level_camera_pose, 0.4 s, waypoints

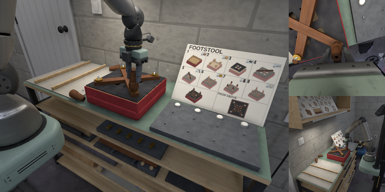R -38 276 620, 0 100 0, 74 0 -68, 43. Base. Camera 457, 1 51 86, 100 -2 0
R491569405500600500574500432043 B500500500

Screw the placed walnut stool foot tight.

R490569405500600500600500510043
